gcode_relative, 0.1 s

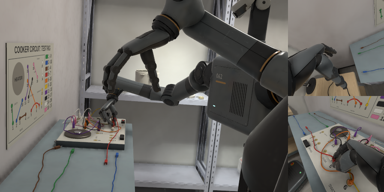R 359 -619 53, -27 49 -83, 95 26 -15, 0, tips 15 36 122, 24 54 124, 6 45 63, -14 43 56. L 545 185 372, 0 0 -100, -100 0 0, 96, tips 17 13 122, 29 -106 123, 6 -107 125, -18 -107 121. Base. Camera 769 811 468, -37 -91 -17, -93 36 8

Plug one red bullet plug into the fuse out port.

T1 M100 (thumb) -0.9 -0.1 0.5
